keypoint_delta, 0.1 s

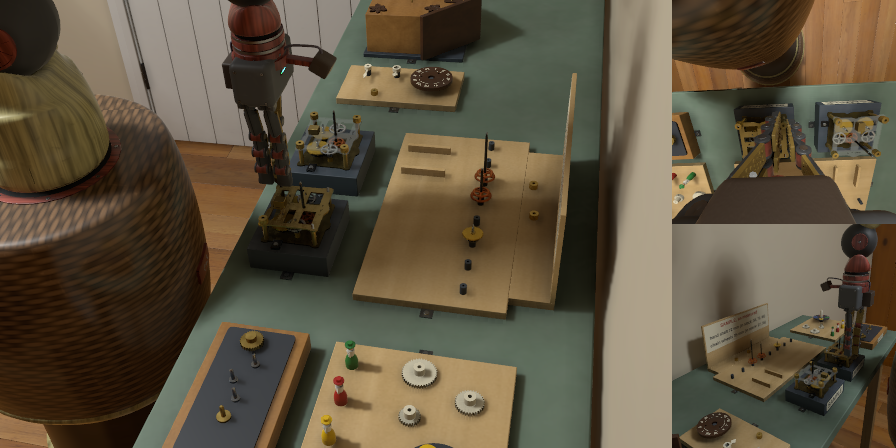R -129 662 911, 0 100 0, 25 0 97, 9. Camera 744, -5 64 76, 100 8 0

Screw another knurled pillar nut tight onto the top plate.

R503505500502499504499499495
